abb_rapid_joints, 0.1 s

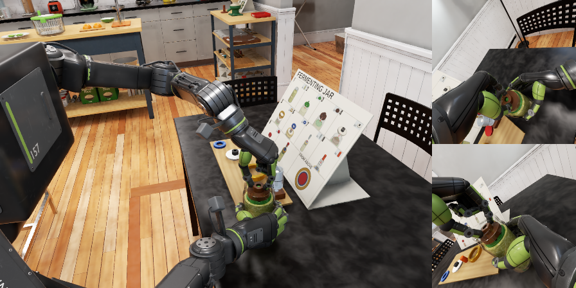R joints 42 34 -78 91 132 16 2, 520 20 90, 17 95 -27, 98 -17 0, 70, tips 15 5 124, 21 90 125, 4 90 125, -12 91 121, -28 87 109. L joints 69 28 -76 100 48 -68 43, 522 21 158, 0 -1 -100, -87 49 -1, 11, tips 16 -28 124, 16 -62 125, 7 -45 63, -10 -43 56, -22 -42 51. Torso joints 394. Base. Camera 390 -559 610, 6 87 -50, 99 -10 -7
T_ROB_R: MoveAbsJ [41.5,34.2,-78.4,91.4,132.4,16.4,1.6], vmax, fine, tool0;
T_ROB_R: g_MoveTo 70.4;
T_ROB_R: Set_thumb [14.7,4.7,124.3];
T_ROB_R: Set_index [20.7,89.8,125.4];
T_ROB_R: Set_middle [3.9,90.5,125.2];
T_ROB_R: Set_ring [-12.3,91.0,121.4];
T_ROB_R: Set_little [-27.6,87.2,109.1];
T_ROB_L: MoveAbsJ [69.2,28.0,-75.8,100.1,48.3,-68.0,43.0], vmax, fine, tool0;
T_ROB_L: g_MoveTo 10.6;
T_ROB_L: Set_thumb [15.9,-28.0,123.8];
T_ROB_L: Set_index [15.9,-62.1,125.2];
T_ROB_L: Set_middle [6.9,-45.1,63.0];
T_ROB_L: Set_ring [-9.9,-42.6,56.0];
T_ROB_L: Set_little [-22.0,-41.9,50.7];
Set_torso [394.3];
Set_base [0.0,0.0,0.0];

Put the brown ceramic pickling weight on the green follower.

T_ROB_R: MoveAbsJ [41.5,34.2,-78.4,91.5,132.4,16.5,1.7], vmax, fine, tool0;
T_ROB_R: g_MoveTo 55.4;
T_ROB_R: Set_thumb [13.9,17.8,124.3];
T_ROB_R: Set_index [20.1,84.8,125.8];
T_ROB_R: Set_middle [4.0,85.4,125.0];
T_ROB_R: Set_ring [-12.0,88.2,121.5];
T_ROB_R: Set_little [-27.5,88.1,109.1];
T_ROB_L: MoveAbsJ [68.7,27.9,-76.1,99.8,47.7,-67.5,43.0], vmax, fine, tool0;
T_ROB_L: g_MoveTo 0.0;
T_ROB_L: Set_thumb [17.2,-39.8,120.8];
T_ROB_L: Set_index [17.6,-51.2,121.8];
T_ROB_L: Set_middle [6.9,-45.1,63.1];
T_ROB_L: Set_ring [-10.0,-42.8,55.9];
T_ROB_L: Set_little [-21.6,-42.0,50.6];
Set_base [0.1,0.2,0.0];
